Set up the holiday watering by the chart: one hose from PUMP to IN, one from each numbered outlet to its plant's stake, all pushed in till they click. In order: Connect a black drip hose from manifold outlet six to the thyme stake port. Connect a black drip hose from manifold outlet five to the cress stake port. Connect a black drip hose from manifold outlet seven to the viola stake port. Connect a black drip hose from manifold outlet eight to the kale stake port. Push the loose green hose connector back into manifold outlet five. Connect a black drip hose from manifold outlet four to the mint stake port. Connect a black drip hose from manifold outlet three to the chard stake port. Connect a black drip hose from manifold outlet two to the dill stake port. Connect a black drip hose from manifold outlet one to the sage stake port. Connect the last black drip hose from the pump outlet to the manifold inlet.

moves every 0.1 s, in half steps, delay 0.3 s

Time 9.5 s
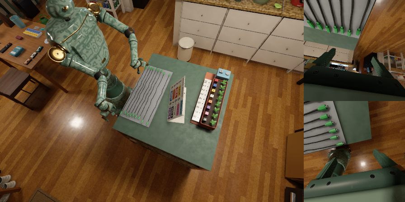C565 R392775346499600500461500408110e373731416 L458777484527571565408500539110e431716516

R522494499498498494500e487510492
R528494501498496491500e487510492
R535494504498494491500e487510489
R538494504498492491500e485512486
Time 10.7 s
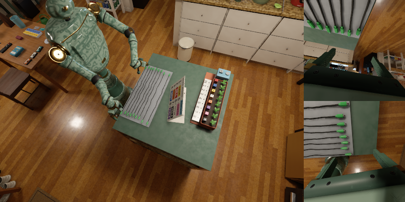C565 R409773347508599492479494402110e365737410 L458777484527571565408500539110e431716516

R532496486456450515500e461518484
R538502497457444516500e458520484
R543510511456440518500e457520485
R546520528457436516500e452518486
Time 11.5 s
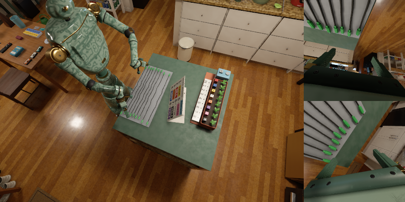C565 R423775346513580442554445436110e350744403 L458777484527571565408500539110e431716516

R553458501424420504500e441498449
R554452520425416503500e443490445
R547464550429412505500
R536482580433408510500
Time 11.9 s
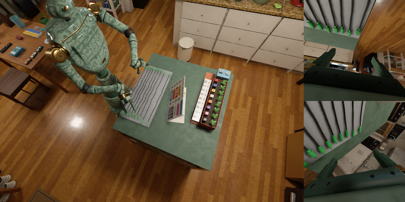C565 R434775350544551426578438503110e338746396 L458777484527571565408500539110e431716516

R526500603433406514500
R522506611435408516500e470478455
R525502605432412515500e490480465
R534488594423416510500e511484475
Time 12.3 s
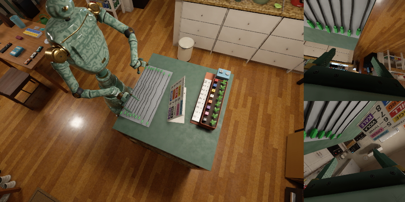C565 R442769359579524444560458568110e327743385 L458777484527571565408500539110e431716516

R542476581418420503500e529486481
R539474570414424498500e538486487
R529478563414426494500e542486489
R516488555415426493500e542484489
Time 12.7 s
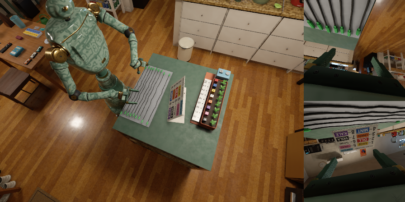C565 R448770383598519498499515599110e324739377 L458777484527571565408500539110e431716516

R504498546417426492500e542484489
R495506534418428490500e542482489
R485514523421428491500e542482489
R476520515425426493500e540480490
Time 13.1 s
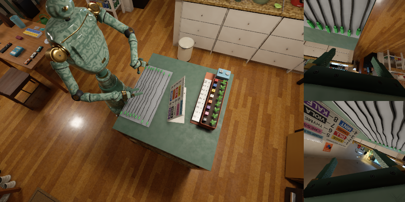C565 R453768396589527536456567560110e332737375 L458777484527571565408500539110e431716516

R463526514429424495500e540478490
R450534517432418498500e538476492
R434544521432412503500e537476493
R417552519435408506500
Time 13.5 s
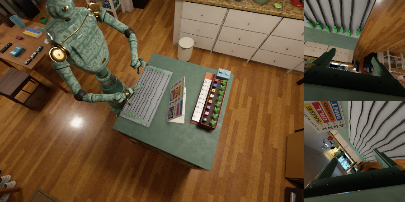C565 R449772401565549558447584488110e340733373 L458777484527571565408500539110e431716516

R408552506437406512500
R405548488437406516500
R411540466439408518500
R419530448443412520500
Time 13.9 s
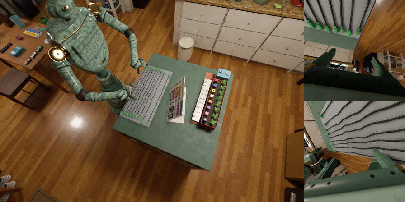C565 R433782404525579556474562426110e347729371 L458777484527571565408500539110e431716516

R431516434448420521500
R444502424451426521500
R456492420454430522500
R469482421454436522500
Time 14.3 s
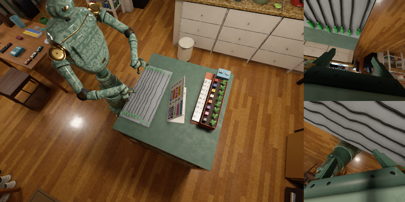C565 R415790396486597521525524406110e352723369 L458777484527571565408500539110e431716516

R480476425458444521500
R489470431463450520500
R494470438467456519500
R500468446470462517500
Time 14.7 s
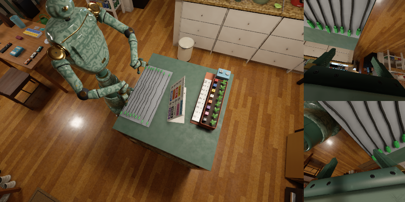C565 R406788380471593479565503424110e356719368 L458777484527571565408500539110e431716516

R502468456473468515500
R504472465477472512500
R504478472481478511500
R503482478486486508500
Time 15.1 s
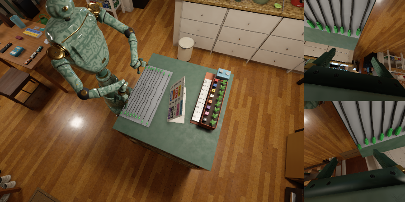C565 R405782367470581450585499447110e358716367 L458777484527571565408500539110e431716516

R502488486491490504500
R501492494495494504500
hold
hold
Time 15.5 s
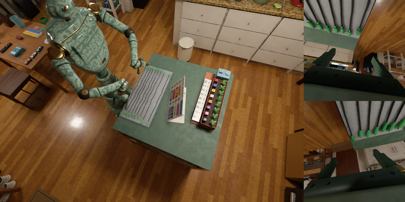C565 R406778361472572436591500460110e360714367 L458777484527571565408500539110e431716516

hold
R500512500499500498460 L500510503500502500460e499502498
R498526501499500498460 L500524503500502500460e495504494
R498542501500500500460 L498542501500500500460e486518491
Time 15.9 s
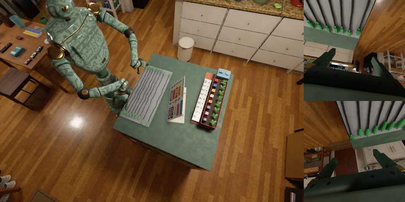C565 R406777361472571435592500461110e360714367 L458777484527571565408500539110e431716516

R500550500502500499467 L497552500500500500473e478526487
R500544500 L498544501
R498528501 L500526500
R498514501 L498514501
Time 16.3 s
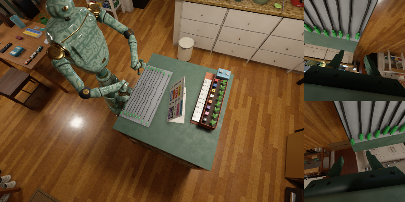C565 R406784361472570435592500461054e360717369 L458784484527570565408500539048e429717514

R500506503 L498508501
hold
R500502500
hold
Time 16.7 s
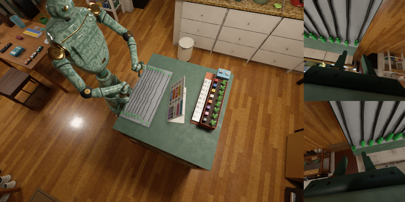C565 R406789361473571435592500461045e360720372 L458789484528570565408500539044e426721512

hold
R498498501
hold
R499498498500500500478 L500502500500500500478
R493502488498502501500 L498510501
R488506474498504501500 L497520500
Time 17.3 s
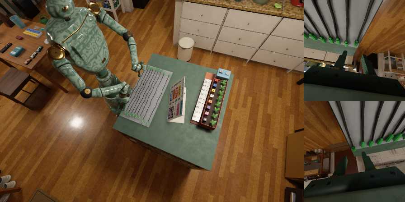C565 R406790361473571435592500461045e360720372 L458790484528571565408500539044e426721512

R487518472 L497530502
R491530477500502500500 L497536502
R495536489 L498534501497502500500
R498532497 L500528500
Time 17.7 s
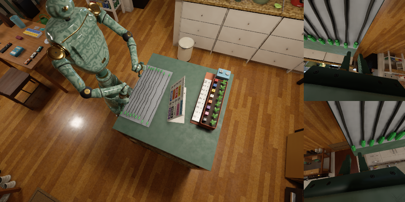C565 R404790358471570435592500460023e360720371 L458792484528570565408500539022e425722511

R498522501 L498518501
R500512500 L498510501500500500500
R500506500
R501502502
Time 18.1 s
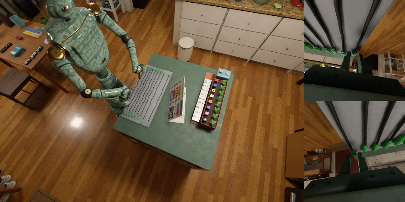C565 R403796355470570435591500459023e360722373 L457798485528571565408500540022e422724509

hold
hold
R501500502502500499478 L497506500498500501478
hold
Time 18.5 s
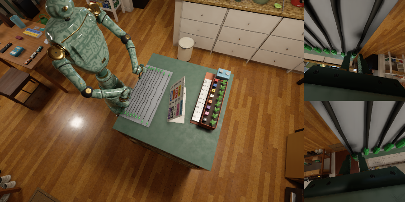C565 R403799355471570435591500459023e360723374 L458800485529570565408501540022e422724508

hold
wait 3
R501486502 L499490498
R501470502 L499472498
R500444503 L500442497
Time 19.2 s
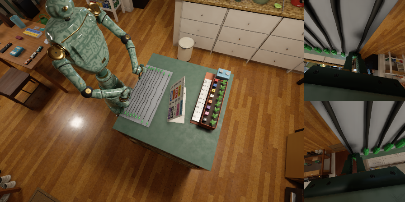C565 R403799355471570435591500459013e360723374 L458800485529570565408501540013e421725508

R499426506 L498420494
R506414505502504499500 L501406484496496501500e539458519
R515410504505508494500 L507404472488494501500e549434509
R527410503510514483500 L514406458478488501500e545428504
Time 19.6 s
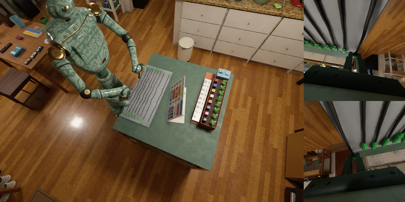C565 R403795356471571435591500459013e358721371 L457796484528571564408500540013e424723512

R538410504515520474500 L518410447468484501500
R545410504519524469500 L521412437461482501500
R551412505522526466500 L526412434460482500500
R554412505521526465500 L526412431457482499500
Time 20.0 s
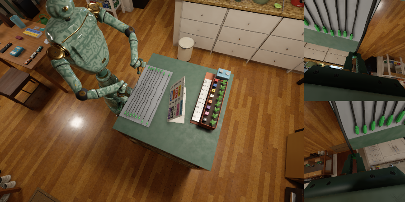C565 R407775357474575440589495455013e357713363 L459775479526577558407504536013e433711515

R555410504523526463500 L526412431457484499500
R555410504522524462500 L526410431458484501500
R554410503522524462500 L525410432458484501500
R555410504523524463500 L525410432457482499500
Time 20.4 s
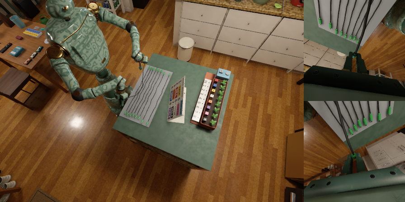C565 R416758358483587454578484440013e358703358 L463758467521589540403512523013e438701515

R557408503523526463500 L526410431457482499500e502478486
R557406503522526462500 L528408430457482499500e500480480
R557406503522524462500 L526410431459484498500e498482477
R556406501522524462500 L526408431459484498500
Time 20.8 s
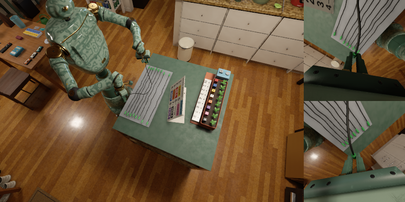C565 R429737359504596473558475422013e358695355 L469737450517598510402517505013e440693514

R556404501522524462500 L529408431457482499500
R555406504522524462500 L529408431457482499500
R557404503522524462500 L529406431456482498500
R556402501522524462500e520488510 L529404431458482496500
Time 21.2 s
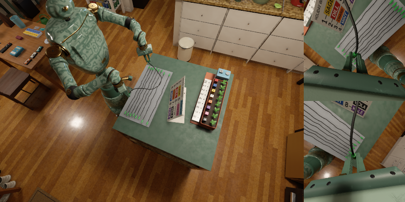C565 R441717360527595486535476409013e359689354 L475717435518597482402516487013e440688509

R554402500522526462500e524486512 L527404433459482498500
R553406501520524463500e520482510 L527406435459484498500
R549412499517522465500 L526414441462484498500
R537432500513516473500 L520434456470488497500
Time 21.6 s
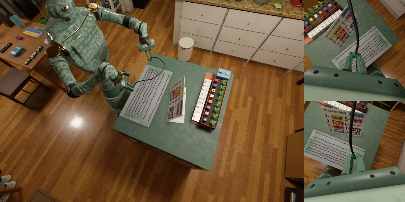C565 R453697360550587494513485402013e362685356 L482698421523587456405510470013e439681503

R524454499509512481500 L513456471480492497500
R511478502506506491500 L508478487489496498500
R503492500502502496500 L502492496
hold
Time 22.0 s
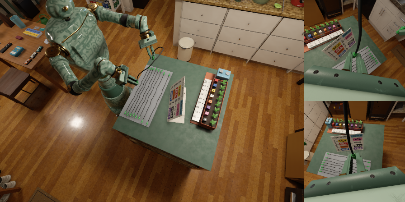C565 R463679360567574495495498400013e366681358 L487680409529573438409501459013e437674497

hold
hold
hold
hold
